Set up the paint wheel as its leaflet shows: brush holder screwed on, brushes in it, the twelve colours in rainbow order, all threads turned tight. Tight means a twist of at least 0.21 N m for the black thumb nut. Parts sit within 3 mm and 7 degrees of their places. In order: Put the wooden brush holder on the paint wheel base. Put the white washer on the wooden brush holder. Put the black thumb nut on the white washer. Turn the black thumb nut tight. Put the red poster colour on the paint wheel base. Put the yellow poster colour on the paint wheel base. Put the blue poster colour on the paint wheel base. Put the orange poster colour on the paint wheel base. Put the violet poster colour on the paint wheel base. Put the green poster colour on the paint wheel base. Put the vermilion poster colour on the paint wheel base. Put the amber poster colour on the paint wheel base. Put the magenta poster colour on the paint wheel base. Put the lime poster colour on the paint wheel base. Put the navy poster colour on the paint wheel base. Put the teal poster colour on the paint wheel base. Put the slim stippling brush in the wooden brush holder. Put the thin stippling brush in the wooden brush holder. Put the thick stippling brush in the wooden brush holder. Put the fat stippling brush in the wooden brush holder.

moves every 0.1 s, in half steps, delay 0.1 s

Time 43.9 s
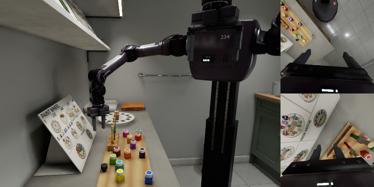C511 R443593470500600500570500571042e482488520 L548499374500600500578500437110e625422385

R529506387499472502500
R537508390499470502500
R542510393500470500500
R545510396500472500500
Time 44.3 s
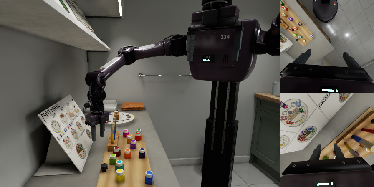C511 R450595445500600500552500585042e481492501 L548499374500600500578500437110e625421385

R547510397500472500500
R544512404499474502500e520512405
R540512418499478502500e523508415
R529514442499486502500
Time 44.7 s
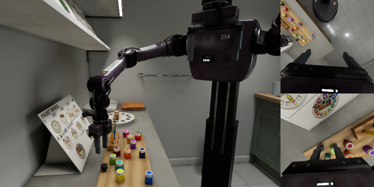C511 R459598423500600500534500594042e485495483 L548499373500600500578500437110e625421385

R519520467500492500500
R511516488
R504504498
R502498501
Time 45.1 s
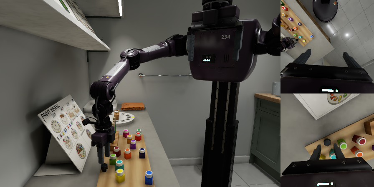C511 R462602416500600501529499596042e487497477 L549499374500600500578500437110e625421386

hold
hold
hold
hold
R502496504
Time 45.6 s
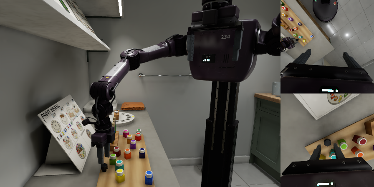C511 R462602416500600500529500596042e487497477 L549499374500600500578500437110e625421386

hold
hold
R504498501
hold
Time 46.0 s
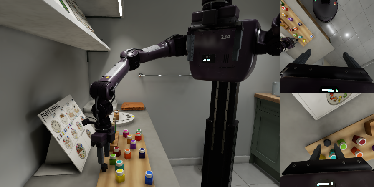C511 R462602417500600500529500596042e487497477 L548498374500600500578500437110e625421386

R504506501
R503528502499502502500
R501544503
R501544503500502500500
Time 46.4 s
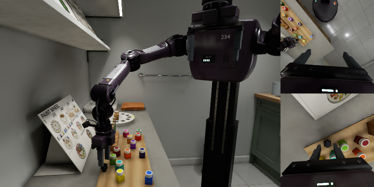C511 R462608417500600500530500595042e489500475 L549498374500600500578500437110e625421386

R503532502
R503514502
hold
hold
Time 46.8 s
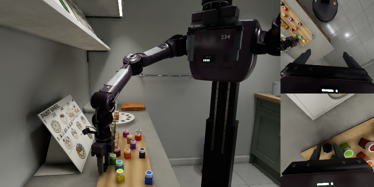C511 R462612416500600500530500595042e491503473 L548499374500600500578500437110e625421386

hold
R503498502500500500460
R503498502500500500460
R503498502500500500460
hold
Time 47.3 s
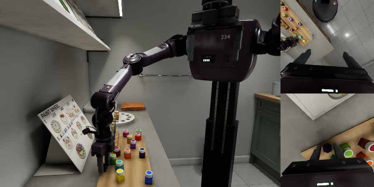C511 R461612416500600500530500595042e491503473 L548499374500600500578500437110e625421386

hold
R505498503500500500472
hold
hold
R499490504
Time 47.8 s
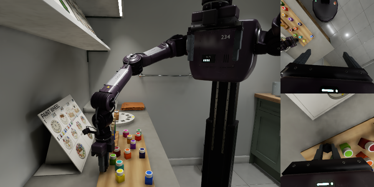C511 R462612417500600500530500595026e491503473 L549499374500600500578500437110e625421386

R490468515
R477446531
R464430551
R461428573500498500500
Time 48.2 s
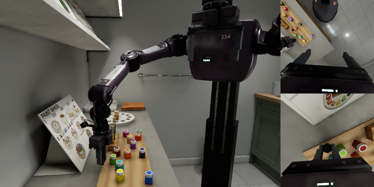C511 R456602423500600500530500595026e485497482 L549499373500600500578500437110e625421386

R467442593500496500500
R475460606500492500500
R481472615501492498500
R486480615501492498500
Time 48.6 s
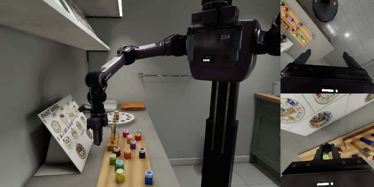C511 R449593446500600500526500597026e480489505 L548498374500600500578500437110e625421386

R488486617500490500500
R489488618500490500500
R491492619500492500500
R494494618500492500500
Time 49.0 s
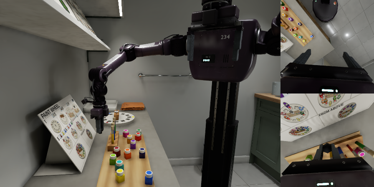C511 R446590472500600500519500598026e483485526 L548498374500600500578500437110e625422385

R495494619500492500500
R496492618500492500500
R501494618500490500500
R501496618502490501500
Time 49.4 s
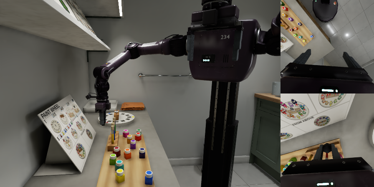C511 R445589498500600500512500599026e491481543 L548498374500600500578500437110e625422385

R504496618500492500500
R506496617500492500500
R508496618500492500500e538488544 Le492502502
R510496619500492500500
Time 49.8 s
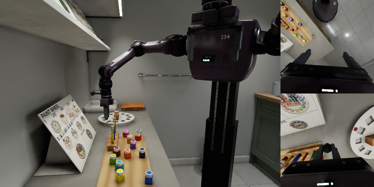C511 R446589525500600500505500600026e500477555 L548499374500600500578500437110e624422385

R514498617500492500500
R517498619502490501500
R517498619502490501500
R517498619500492500500e521494516
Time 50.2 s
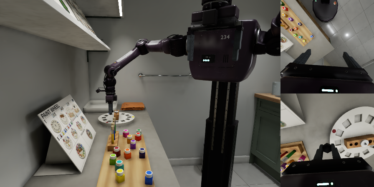C511 R449589551500600500498500600026e507473562 L549498374500600500578500437110e624422385

R516500616500492500500e517498514
R516500609501492503500
R516500599502492501500
R513500581500494500500
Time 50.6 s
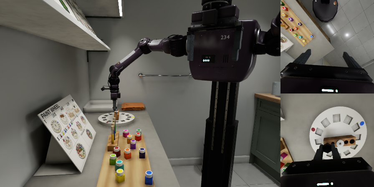C511 R452590576500600500492500600026e510472564 L549498374500600500578500437110e624422385

R510506557
R507510533
hold
R503498502
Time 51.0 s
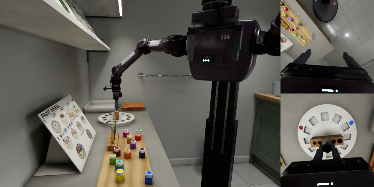C511 R453591584500600500490500600026e509473564 L548499374500600500578500437110e624422385

hold
hold
R503498499500498500500
hold
R502500497
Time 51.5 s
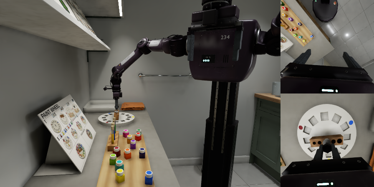C511 R453591584500600500490500599026e509473564 L549499374500600500578500437110e624422385

R502500497
R502502497
R502506497
R503508499
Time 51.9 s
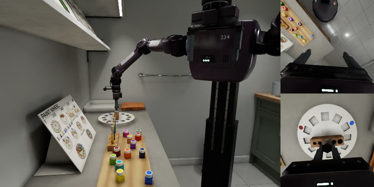C511 R453592584500600500489500599026e509473563 L548499374500600500578500437110e624422385

R504510501
R503508499
R503504499500498500500
R503498499500500500500
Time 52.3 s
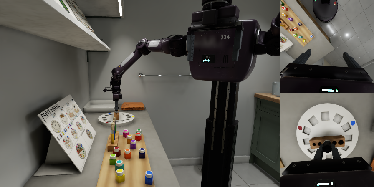C511 R452594584500600500489500599026e508474562 L548498374500600500578500437110e624422385

hold
hold
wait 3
R503498499500544500500
R503498499500592500500
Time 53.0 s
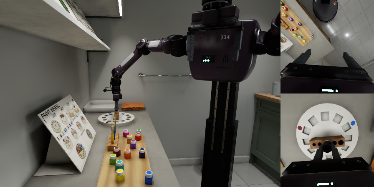C511 R452594584500600500494500600026e508474563 L549499374500600500578500437110e624422385

R503498499500608500500
R503498499500608500500e509524508
R503498499500608500500
R504498498500608500500
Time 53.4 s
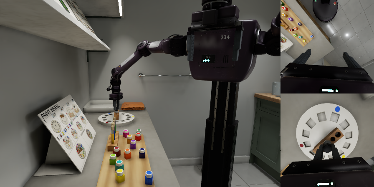C511 R452594584500600500569500572026e511478565 L549499374500600500578500437110e624422385

R504498498500608500500
R503498499500608500500e509528504
R503498499500608500500
R503498499500608500500
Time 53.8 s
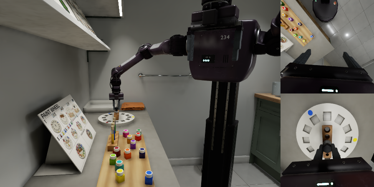C511 R453594584500600500600500498026e514484567 L548498374500600500578500437110e624422385

R503498499498608499500
R501498498498608499500
R501498498500608500500e513536499
R501498498500608500500
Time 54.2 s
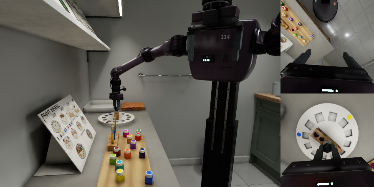C511 R453594584500600500566500425026e517490567 L549499374500600500578500437110e624422385

R501498498497610501500
R501498498499610502500
R501498498499608502500
R501498498497608501500
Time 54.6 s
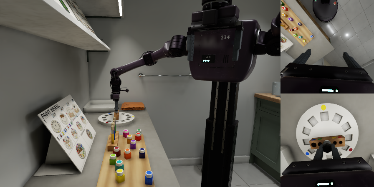C511 R453594584500600500488500401026e519496567 L549498374500600500578500437110e624422386

R501498498497608501500
R501498498499608502500
R501498498499608502500
R503498499499608502500
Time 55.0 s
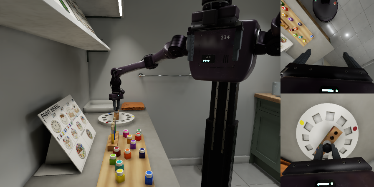C511 R453594584500600500418500442026e520502566 L548499374500600500578500437110e624422386

R503498499499608502500
R503498499499604502500
R500498500499584502500e497532483
R500496500499564502500e499556468
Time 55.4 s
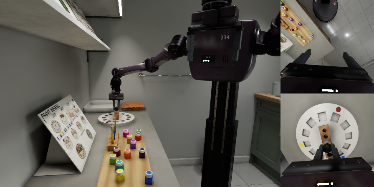C511 R453594584500600500402500518026e521508564 L548499374500600500578500437110e624422385

R499496502501554503500e499578451
R500496500499548502500
R501498498499534502500e492550454
R503498499
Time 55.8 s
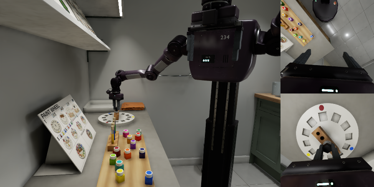C511 R453594584500600500416500554026e521522554 L548498374500600500578500437110e624422385

hold
hold
R503498499500500500511
hold
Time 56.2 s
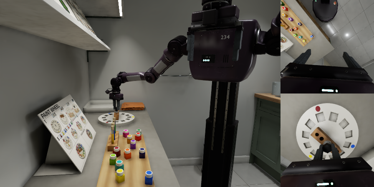C511 R453594584500600500418500557026e521523553 L549499374500600500578500437110e624422385

hold
hold
hold
hold
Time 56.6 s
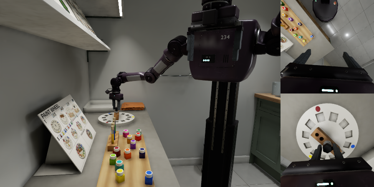C511 R452594583500600500418500557037e521523553 L548499374500600500578500437110e624422385

R504498501500486500500
R504498501499442502500
R502496501499402502500
R502496501502388501500
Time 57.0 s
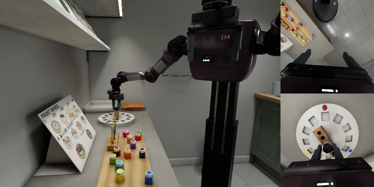C511 R453594584500600500402500519037e521520555 L549499374500600500578500437110e624422385

R503498499502388501500
R503498499500386500500
R503496499500386500500
R503496499500388500500
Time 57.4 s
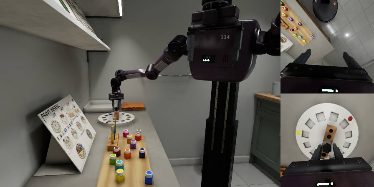C511 R452594584500600500422500437037e522516559 L548499374500600500578500437110e624422385

R503498499500388500500
R503498499499388502500
R504498501499386502500
R504498501500386500500
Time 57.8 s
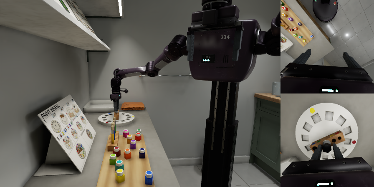C511 R453595584500600500498500400037e522511562 L548499374500600500578500437110e624422385

R502496501500386500500
R503496499500388500500
R503496499502388501500
R503498499501386503500
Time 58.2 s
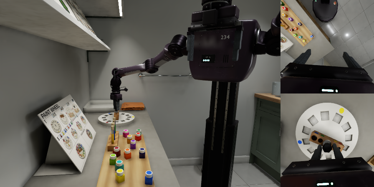C511 R452594584500600500575500434037e521505565 L548499374500600500578500437110e624422385

R503498499499386502500e492480504
R504498501500388500500
R504496501500388500500
R503496499502386501500
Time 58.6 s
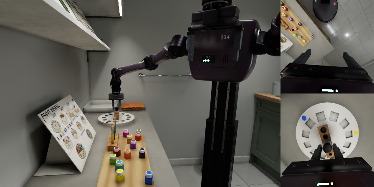C511 R453594584500600500599500515037e519500566 L549498374500600500578500437110e624422385

R503498499501386503500e492476504
R504498501499388502500
R504498501500388500500
R503496499500386500500e483472496
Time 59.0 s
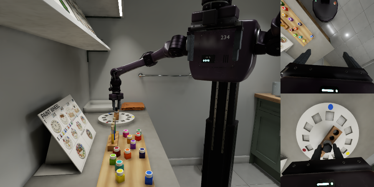C511 R453595584500600500552500585037e517493567 L549499374500600500578500437110e624422385

R503496499500400500500
R504498501500444500500
hold
hold
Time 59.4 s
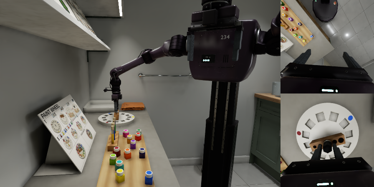C511 R452595584501600500508500600037e516490567 L548499374500600500578500437110e624422385

R503496499499500502463
hold
hold
hold
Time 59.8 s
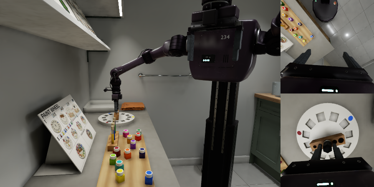C511 R452594584500600499508501600032e516490567 L549498374500600500578500437110e624422385

hold
hold
R503498499500502500500
R503498499500536500500
R503498499500582500500
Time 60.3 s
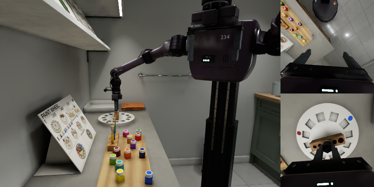C511 R452594584500600500512500599026e516490567 L549498374500600500578500437110e624422385

R503498499500606500500e509534497
R503498499500614500500
R503498499500616500500
R504498498500614500500
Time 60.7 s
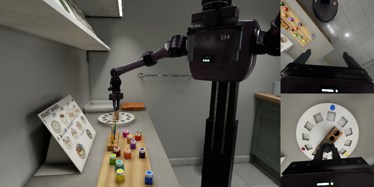C511 R453594584500600500580500560026e519497567 L549498374500600500578500437110e624422385

R504498498500612500500e501532491
R504498498498614499500
R502498497498614499500
R501498498498614499500
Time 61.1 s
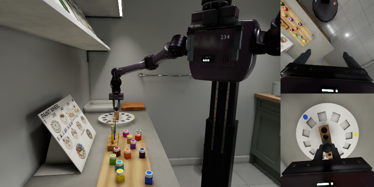C511 R453594584500600500597500477026e521503566 L548498374500600500578500437110e624422385

R501498498498614499500e496528485
R501498498498614499500
R501498498498614499500
R501498498498614499500
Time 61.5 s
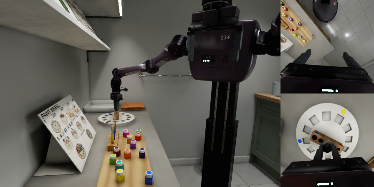C511 R453594584500600501544501410026e522509564 L549499374500600500578500437110e624422386

R501498498497614501500
R501498498497614501500
R501498498497612501500e495522482
R501498498497614501500
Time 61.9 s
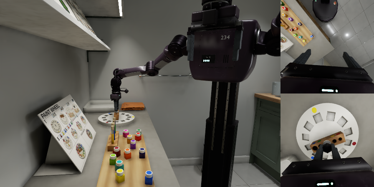C511 R453595584500600501460501408026e522513561 L548499374500600500578500437110e624422386

R501498498499614502500
R501498498499614502500
R501498498499614502500
R503498499499612502500
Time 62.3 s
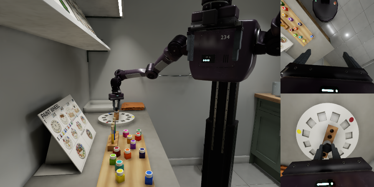C511 R453595584501600500404501472026e521517558 L548499374500600500578500437110e624422385

R503498499499600502500
R503498499499582502500
R501498498499572502500e495518482
R503498499499556502500e496526473
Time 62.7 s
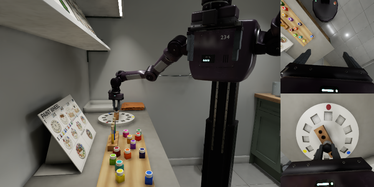C511 R453595584501600500409501542026e521521555 L548499374500600500578500437110e624422385

R503498499499528502500
hold
hold
hold
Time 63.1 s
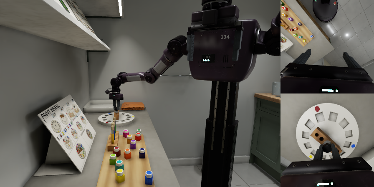C511 R453595584500600500419500558026e521523553 L549499374500600500578500437110e624422385

R503498499499500502511
hold
hold
hold
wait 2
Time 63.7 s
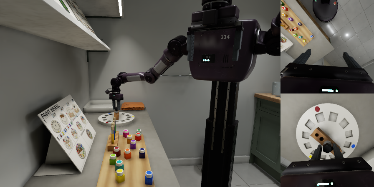C511 R453595583500600499419500558037e521523553 L549499374500600500578500437110e624422385

R503498499502478501500
R503498499502432501500
R503498502500398500500
R502496501500388500500
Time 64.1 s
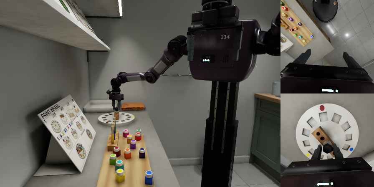C511 R452595583500600500404500527037e521521555 L548499374500600500578500437110e624422385

R503496499500388500500
R503498499500386500500
R504498501499386502500
R503496499499386502500
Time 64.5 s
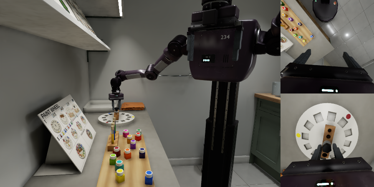C511 R452595584500600500417500444037e522516559 L548499374500600500578500437110e624422385

R503498499500388500500
R503498499500388500500
R504496501500386500500
R504496501501386503500
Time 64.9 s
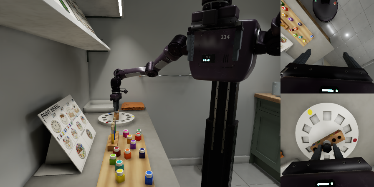C511 R453595584500600500489500401037e521511562 L548499374500600500578500437110e624422385

R503498499501388503500
R504498501500388500500
R503496499500386500500
R503498499500386500500
